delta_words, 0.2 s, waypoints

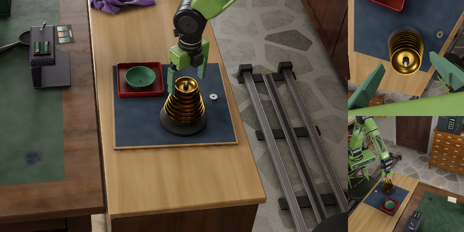R 94 1157 1262, 0 100 0, 78 0 63, 104. Camera 1332, 4 72 70, 100 -5 0

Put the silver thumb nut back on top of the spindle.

R right 4 up 25 away 4 tipaway 0 close 40
